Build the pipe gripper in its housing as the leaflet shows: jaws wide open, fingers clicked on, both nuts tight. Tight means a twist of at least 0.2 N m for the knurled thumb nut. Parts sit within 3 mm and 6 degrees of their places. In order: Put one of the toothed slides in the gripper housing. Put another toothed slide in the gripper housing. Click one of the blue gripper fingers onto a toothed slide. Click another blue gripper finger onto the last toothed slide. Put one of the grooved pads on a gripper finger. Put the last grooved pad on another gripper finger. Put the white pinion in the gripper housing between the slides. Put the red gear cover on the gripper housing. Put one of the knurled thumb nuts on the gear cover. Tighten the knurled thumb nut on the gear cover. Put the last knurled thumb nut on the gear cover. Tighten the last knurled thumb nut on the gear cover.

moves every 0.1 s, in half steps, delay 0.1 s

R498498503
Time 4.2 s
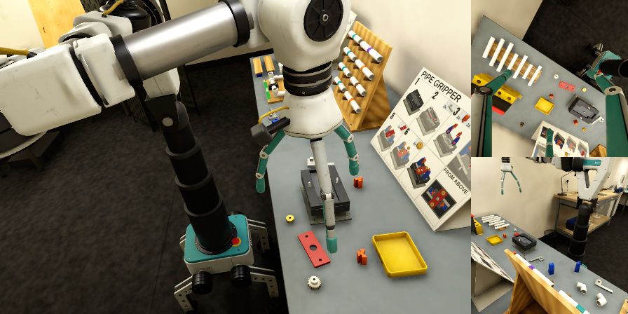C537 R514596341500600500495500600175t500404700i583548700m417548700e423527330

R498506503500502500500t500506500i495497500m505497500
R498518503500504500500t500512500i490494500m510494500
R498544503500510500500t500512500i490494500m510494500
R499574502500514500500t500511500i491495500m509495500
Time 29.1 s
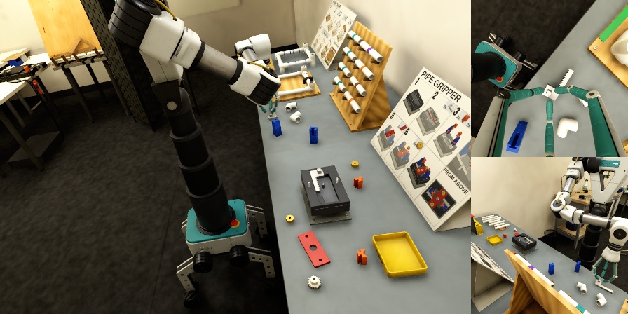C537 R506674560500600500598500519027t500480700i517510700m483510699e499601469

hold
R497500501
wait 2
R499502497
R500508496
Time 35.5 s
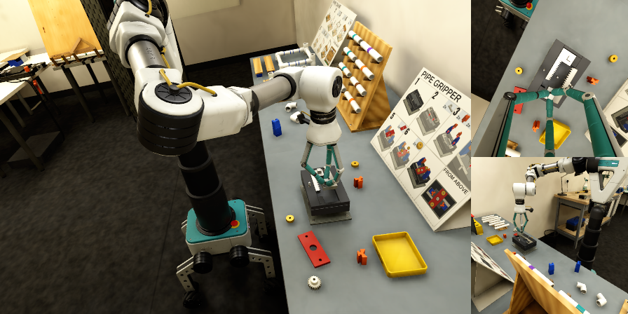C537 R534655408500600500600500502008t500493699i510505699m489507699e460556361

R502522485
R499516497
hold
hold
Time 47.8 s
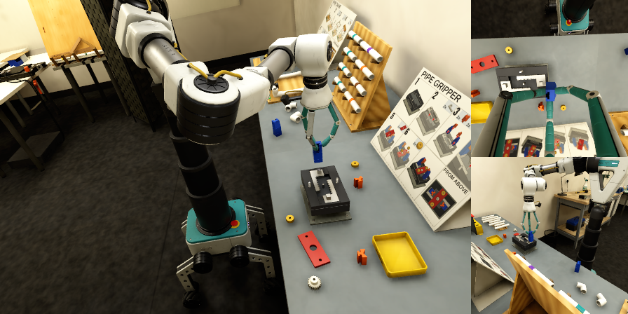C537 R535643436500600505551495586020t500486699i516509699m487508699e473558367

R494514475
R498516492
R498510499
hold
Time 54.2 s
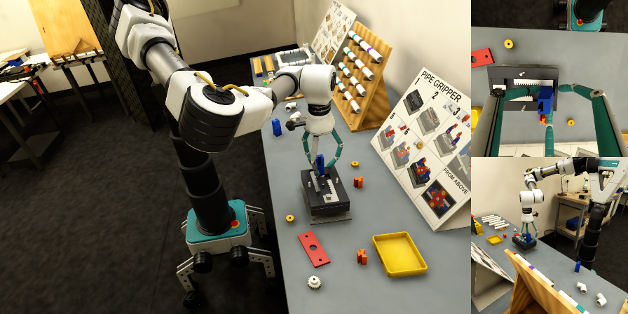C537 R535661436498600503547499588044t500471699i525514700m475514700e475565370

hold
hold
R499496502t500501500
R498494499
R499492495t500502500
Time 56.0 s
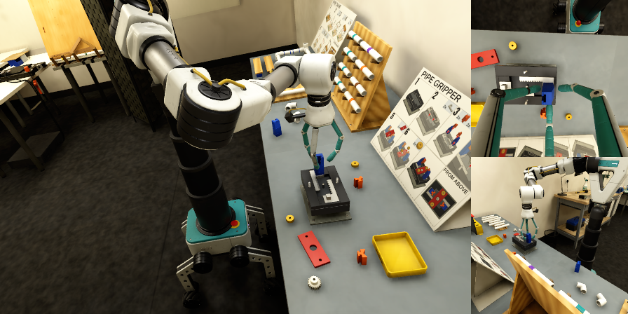C537 R535651436498600503547498588044t500471700i525514700m475514700e474561368

R492446516500498500500
R488468532500496500500
R482492557500492500500
R477506582498490499500
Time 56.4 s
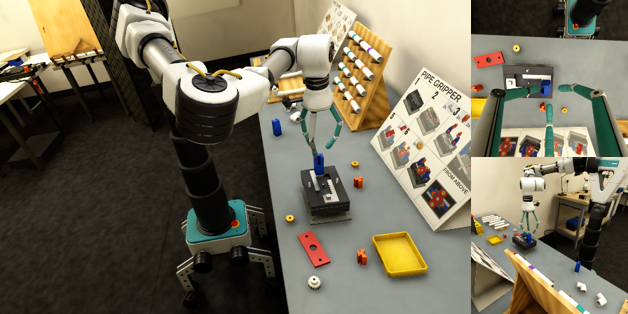C537 R534643440499600503545498589044t500471700i525514700m475514700e476560369

R471516604498486499500
R466518619498484499500e557540553
R462520626500482500500
R462520629500482500500
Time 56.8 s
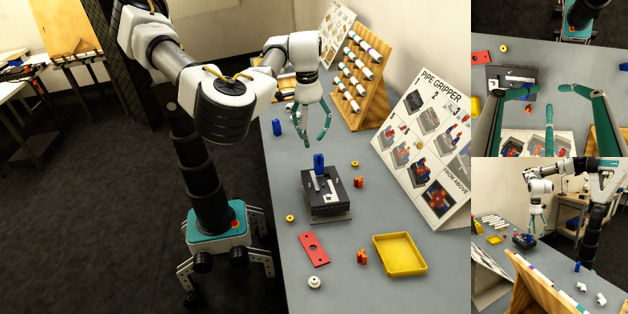C537 R529646458499600502537499593044t500471700i525514700m475514700e486567378

R460522630500482500500
R461522631498484499500
R461520631498484499500
R462520629499484497500
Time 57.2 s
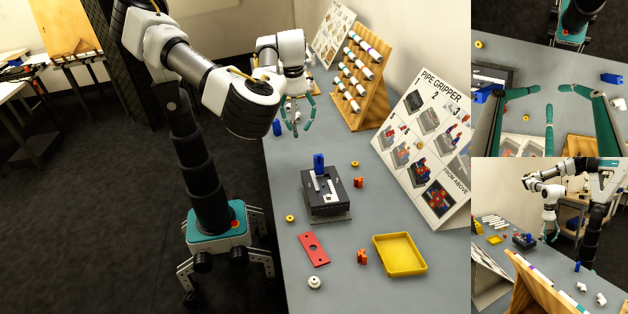C537 R523650480499600501527500596044t500471700i525514700m475514700e496576393

R462520629501482498500
R461522628501482498500e545538604
R460522630500482500500
R462522629498482499500
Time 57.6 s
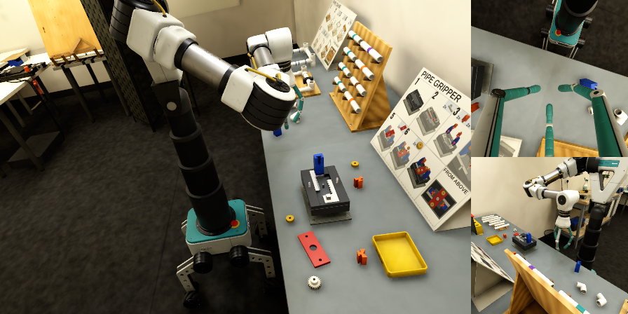C537 R517653499499600501519499598044t500471700i525514700m475514700e505583411

R464518623499484497500
R466518612499484497500
R471522592501488498500
R478528571501490498500
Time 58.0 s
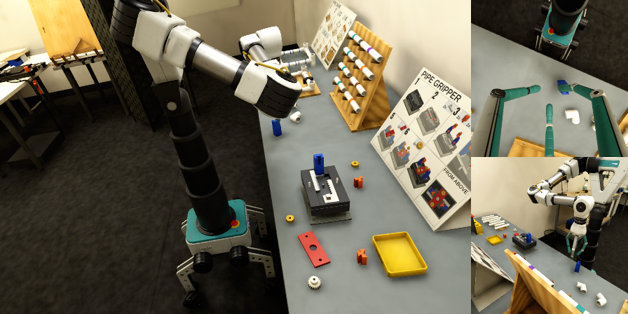C537 R511658521500600500508500600044t500471700i525514700m475514700e509588430

R485530545
R491530523
R497520510
R498512503
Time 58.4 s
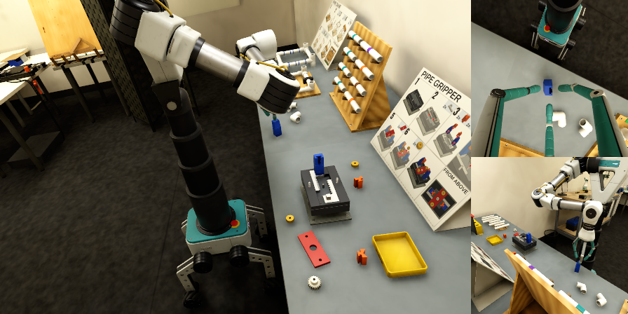C537 R510662526500600500506500600044t500471700i525514700m475514700e508591435

hold
hold
hold
hold
hold
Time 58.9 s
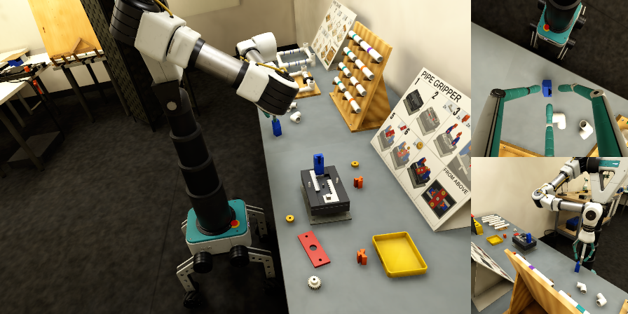C537 R510663526500600500506500600044t500471700i525514700m475514700e508592435

R498502499
R500508496
R499518495
R499524495
R498524496
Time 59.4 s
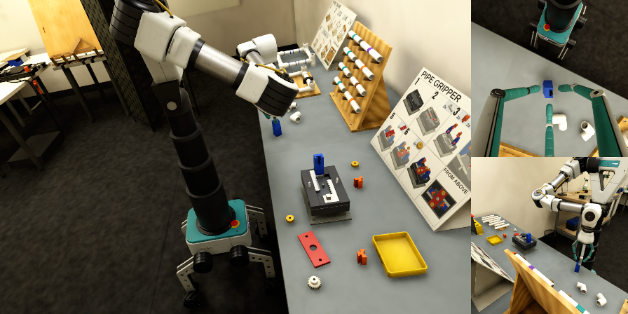C537 R510666526500600500506500600044t500471700i525514700m475514700e507592434

R500518500
R499510502
R499504502500500500500
hold
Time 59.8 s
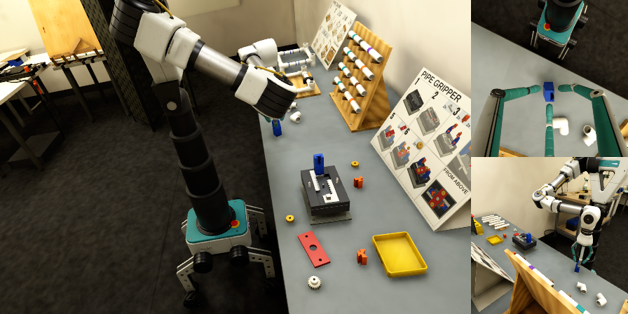C537 R510669525500600500506500600044t500471700i525514700m475514700e506593434

Rt500503500i497499500m503498500
Rt500505500i495497500m505497500
Rt500505500
Rt500505500i495497500m505497500
Rt500505500i495497500m505497500
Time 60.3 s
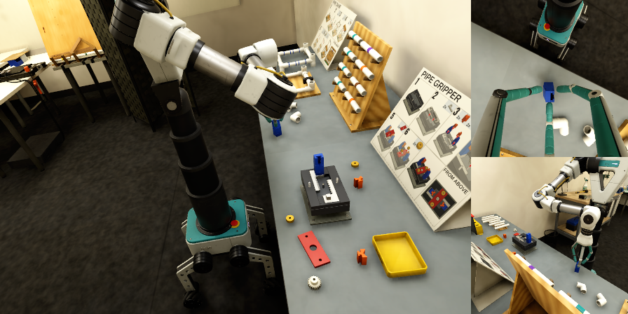C537 R510669525500600500506500600034t500477700i520511700m480511700e506593434

Rt500505500i495497500m505497500
Rt500505500i495497500m505497500
Rt500505500i495497500m505497500
Rt500502499i497498499m503499499
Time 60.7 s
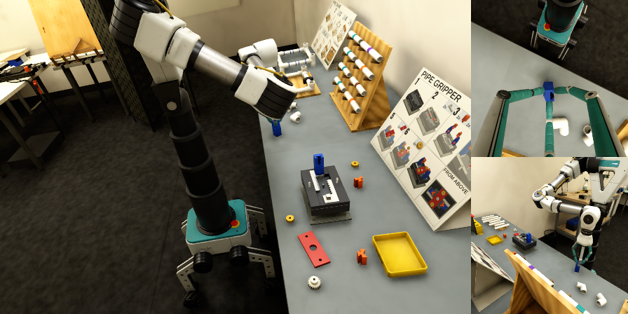C537 R510669525500600500506500600022t500482700i515508700m485508700e506593434

Rt500505498i492496497m508496497
Rt500507497i490494495m510494495
Ri490494496
Rt500507498m509495497
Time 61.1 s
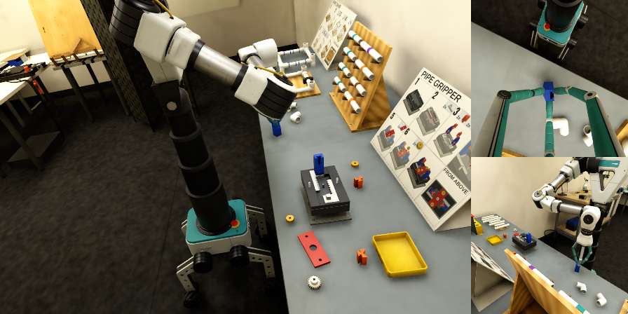C537 R510669525500600500506500600020t500483699i514508699m487507699e506593434

hold
hold
R499486502t500507498i490494496m510495497
R499468502
R500438500
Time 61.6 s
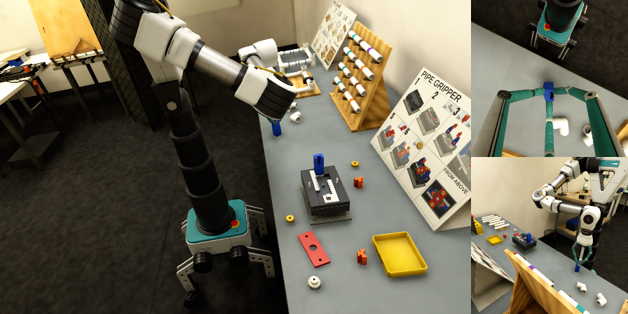C537 R510667525500600500506500600020t500483699i514508699m487507699e507593434

R500412496
R503396476500502500500e524454475
R507394453498506499500
R513412424497508501500
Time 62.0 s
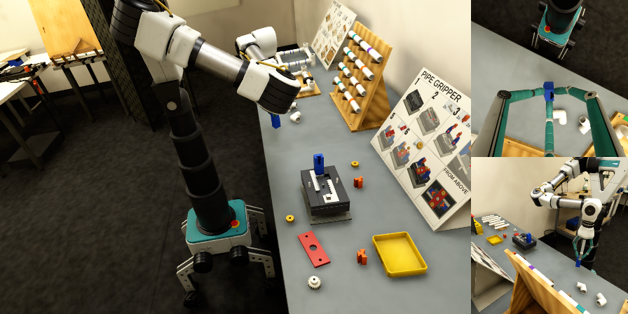C537 R510654523501600501506499600020t500483699i514508699m487507699e510586430

R518434404497512501500
R522452385497514501500
R524462374497514501500
R525470368497514501500
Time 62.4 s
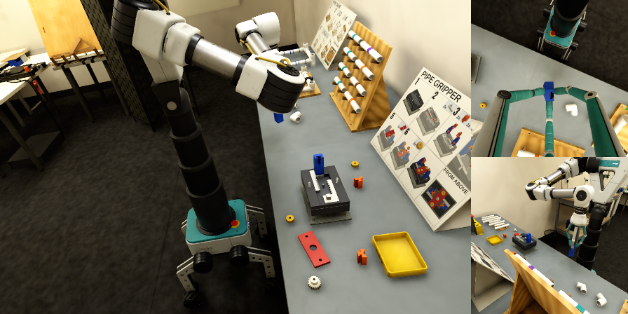C537 R514642503501600500514500599020t500483699i514508699m487507699e508580413

R526472367497514501500
R525472368498516499500
R525472368497516498500
R525470368496516500500
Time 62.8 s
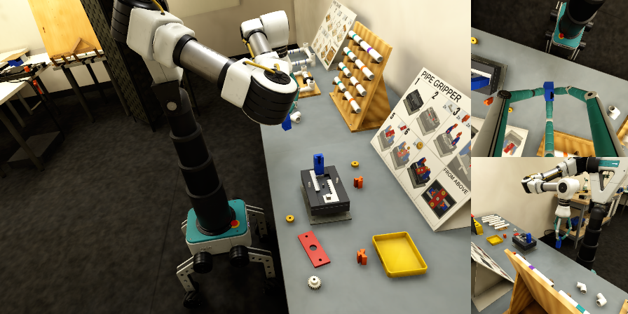C537 R519638483501600499522501598020t500483699i514508699m487507699e498573393

R525470368496514500500
R525470368497514501500
R526472367497514501500i491493497e417436409
R526472367497516501500e417432417
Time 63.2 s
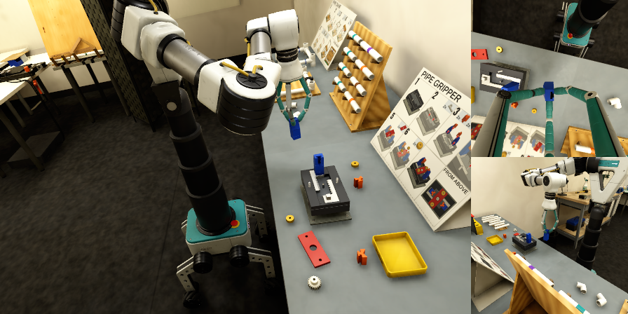C537 R523633460501600498530502595020t500483699i514508699m487507699e486563376

R526470367496516500500e416436426
R527470369497516498500
R525470368497516498500
R526472371498514499500i489494496
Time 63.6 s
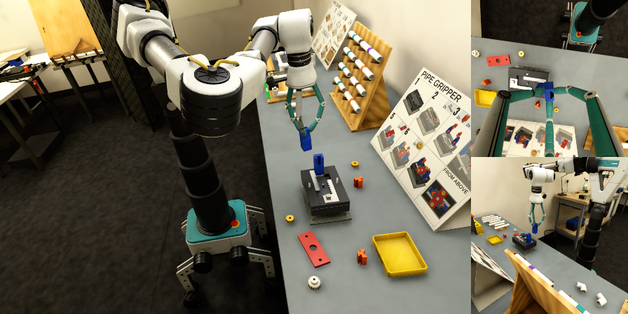C537 R529628435501600496540503592020t500483699i515507699m487507699e472553365

R525476373497514501500
R523492383497514501500
R519512397496512500500
R515538425498508499500
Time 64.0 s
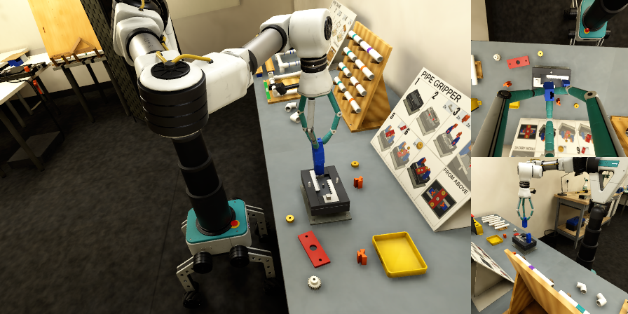C537 R533626416500600495546504588019t500483699i515508699m487507699e462548360

R507558449498506499500
R505572473
R500576488
R499566497
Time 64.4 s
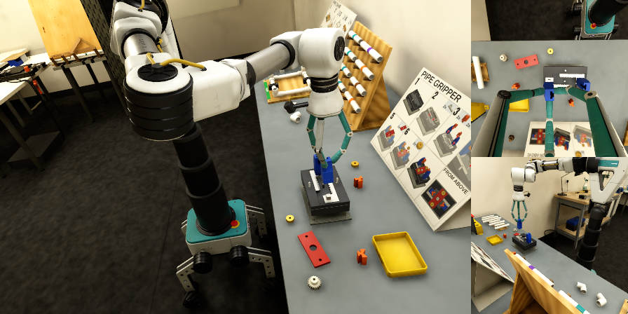C537 R535636407500600495549504587019t500483699i514508699m487507699e460550360

R497550501
R498528503
R498512503
hold
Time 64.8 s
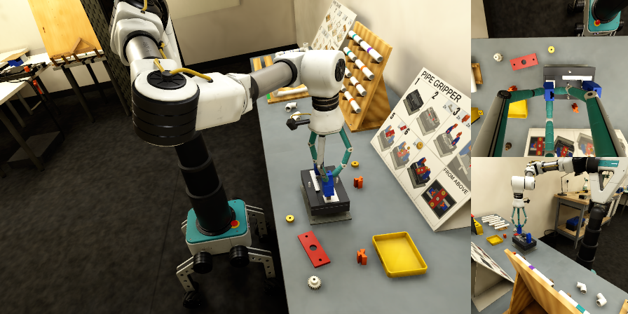C537 R535645407500600495549505587019t500483699i515508699m487507699e461552360

hold
hold
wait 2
R499498502502502501500
R502500501502504504500
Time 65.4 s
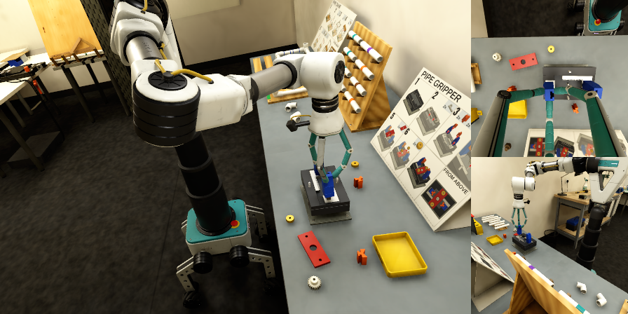C537 R535645407500600495550504587019t500483699i515508699m487507699e461552360

R503502502504506505500
R503502502504506505500
R501504503
R499508502i489493496m508495497
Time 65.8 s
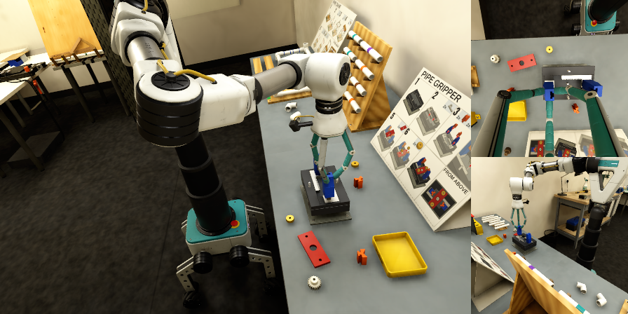C537 R535646407497600497552504585019t500483699i515508699m487507699e462552361

R498508503500502500500
R498508503
hold
hold
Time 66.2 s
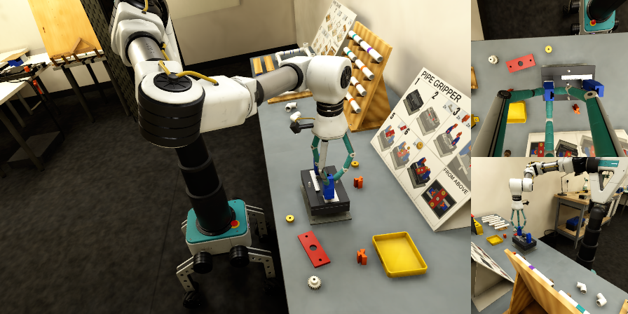C537 R535648407497600497553504585019t500483699i514507699m487507699e462553361

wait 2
R499502502500498500500t501512496i484490493m514492494
R499506502t501515495i479488491m518490492
R498512503500496500500m519489492
R498514503t501515495i479487491
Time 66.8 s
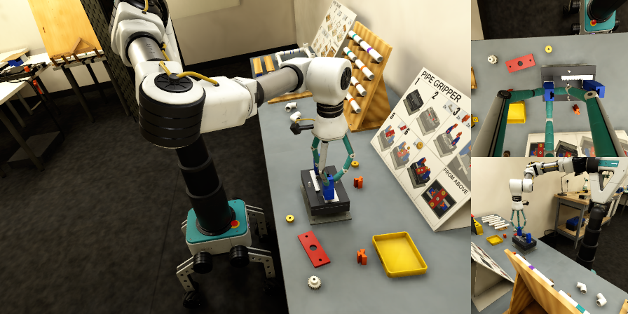C537 R535649407497600497552504585018t500484699i514508699m488507699e462554361

R499516502t501515495i480487491
R499518502t501515495m518490493
R497520501
R497522501
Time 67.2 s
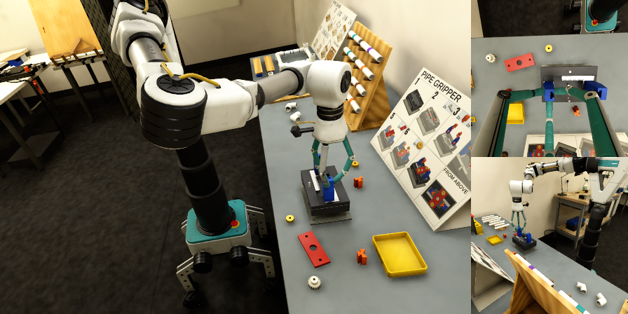C537 R536651407498600497551504586018t500484698i514508699m488506698e463554362

hold
R495516501t501513496i485488494m514490494
Rt500514496i484490494m515490494
hold
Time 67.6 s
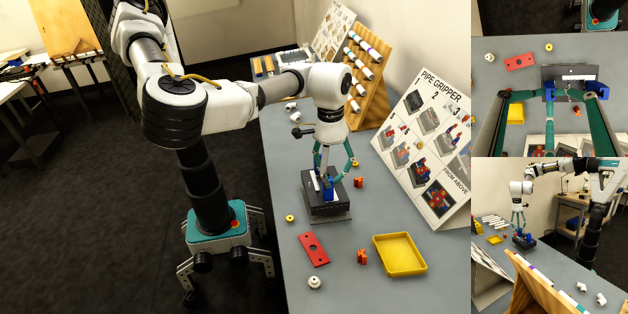C537 R536652407498600497551504586012t500486698i510506697m491506697e463555362

hold
R493516503
R493518503
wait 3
R492514502
R492508502
R493504503
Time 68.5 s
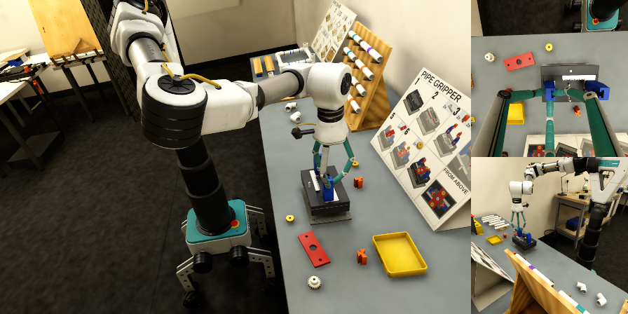C537 R536651407498600497551504586012t500486698i510506697m491506697e463555362

R493500503t500510497i488493495m512492495
Rt500503499i496497498m504497498
Rt500499500i501500500m499500500
Rt500499500i501500500m499500500
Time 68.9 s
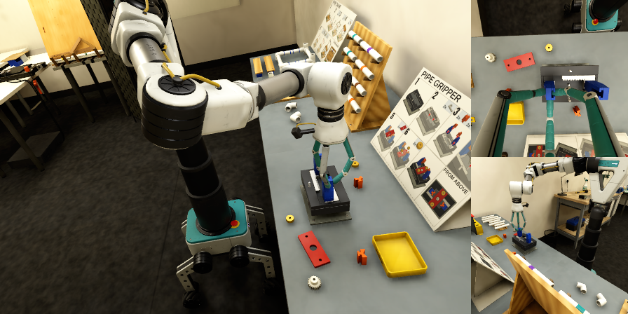C537 R536651407497600497551504586015t500484698i511507698m490507697e463555362

Rt500498500i501501500m499501500
Rt500498500i502501500m498501500
Rt500494500i507504500m493504500
Rt500487501i514507502m488507501
Rt500489502i517508503m489506502
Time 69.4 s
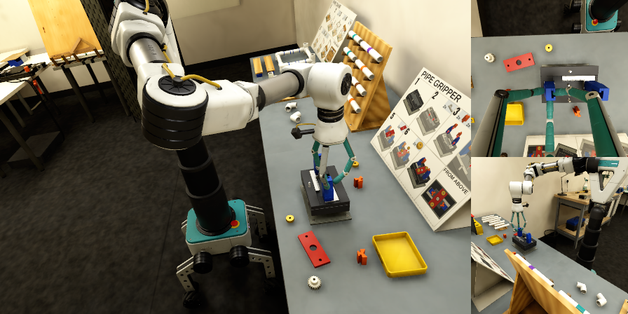C537 R536652407497600497551504586028t500477698i515510697m483511698e463555362

Rt500495501i516508503
Ri503502501m497501501
Ri497499500
hold
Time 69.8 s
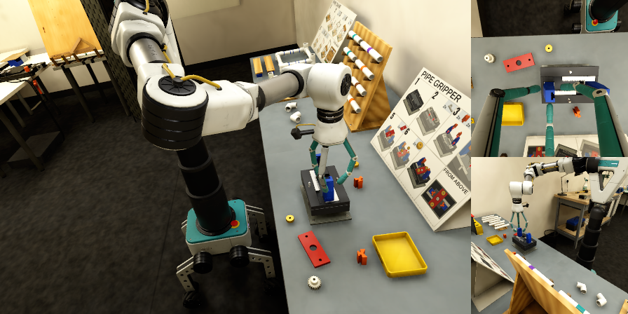C537 R536652407497600497551504586045t500471699i526515700m476514699e463555362

Rm499500500
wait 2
R497484501
R496470502
R500450504500496500500e494480494
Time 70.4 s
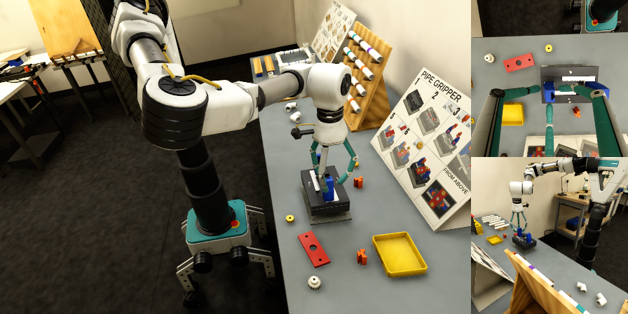C537 R536651407497600497551504586044t500471699i525514700m476514699e462554361

R503440507500490500500t500502500i497498500m502499500e500474496
R512450514500474500500t500503500i495497499m505497499e509486501
R521472524500458500500t500515496i480489494m519489494e519500507
R532500533501440498500t500502500i499499500m501499500
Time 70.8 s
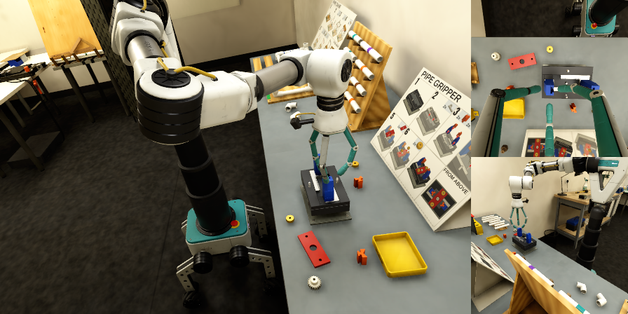C537 R537642409498600497540503591030t500477698i518510698m482510698e464552361

R537520539501428498500t500510497i487493496m512493496
R542532544501418498500t500494502i510505503m491505503
R545536546501414498500t500496502
R547538547501412498500
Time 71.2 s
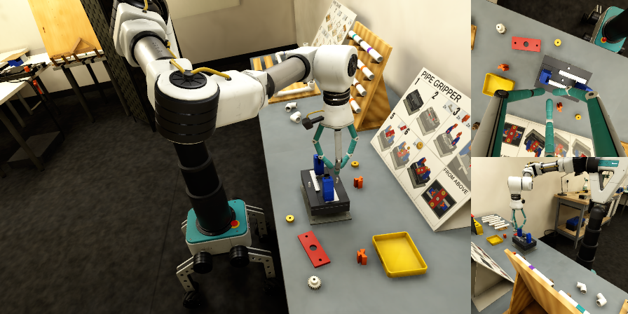C537 R544646414499600497503503600023t500480698i515508698m485508697e471556366

R547538547501410498500
R547538547503410499500
R547538547502410501500e550522537
R548540545502410501500e551520540
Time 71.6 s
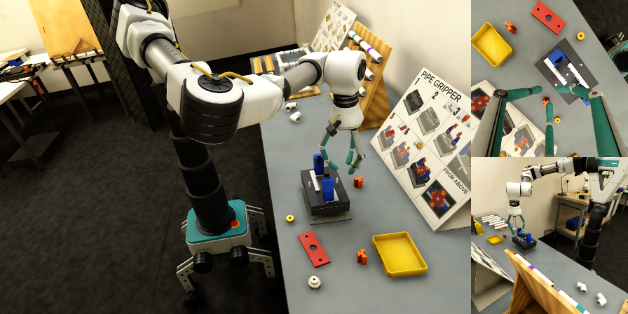C537 R552653422500600499453501588036t500476700i521512699m479512699e480562372

R548538545501412498500e550520541
R544538543501416498500e545522541
R541540541501422498500e541524541
R533548534501436498500e536524538
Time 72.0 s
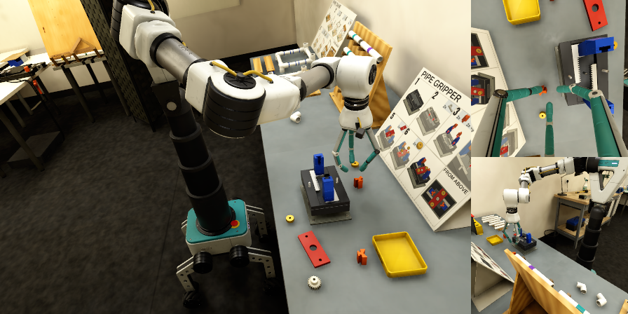C537 R560660429500600500416500554036t500476700i521512699m479512699e488565379

R524558526500452500500
R512554514500472500500
R505542508
R499526502
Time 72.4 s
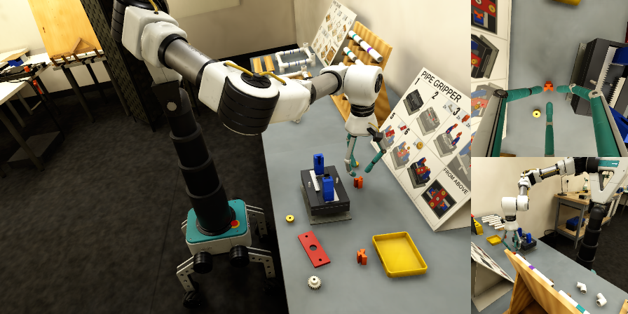C537 R564669433499600500404499530036t500476700i521512699m479512699e492569384

hold
hold
hold
hold
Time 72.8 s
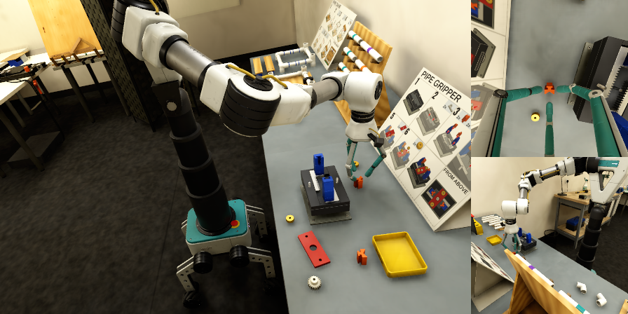C537 R564672433500600500404500529036t500476700i521512699m479512699e492570384

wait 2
R498502499
R499506497
R498512496500502500500
R498516496
R498518499
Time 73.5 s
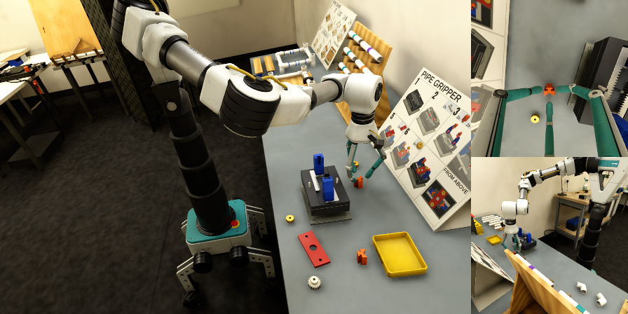C537 R564674432499600500405499530036t500476700i521512699m479512699e492571385

R500514500
R499508502
hold
hold
